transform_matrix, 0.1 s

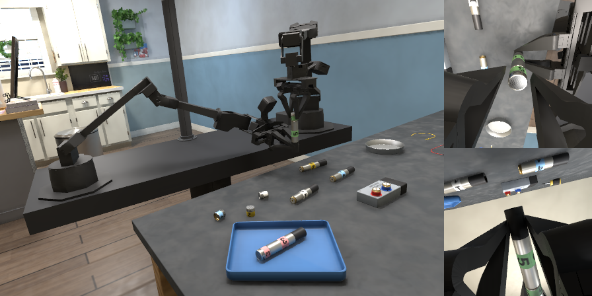R 370 130 100, 94 25 -25, -26 97 -2, 19. L 374 133 192, 0 0 -100, -100 7 0, 31. Camera 1051 -428 370, -87 41 -29, 45 89 -10
right matrix: -0.234 -0.261 0.937 0.370 -0.082 0.965 0.248 0.130 -0.969 -0.019 -0.248 0.100; gripper: 0.019
left matrix: -0.072 -0.997 0.004 0.374 -0.997 0.072 -0.002 0.133 0.002 -0.005 -1.000 0.192; gripper: 0.031

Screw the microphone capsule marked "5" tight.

right matrix: -0.233 -0.260 0.937 0.370 -0.083 0.965 0.248 0.130 -0.969 -0.020 -0.247 0.101; gripper: 0.009
left matrix: -0.069 -0.998 0.004 0.374 -0.998 0.069 -0.002 0.133 0.002 -0.005 -1.000 0.192; gripper: 0.025
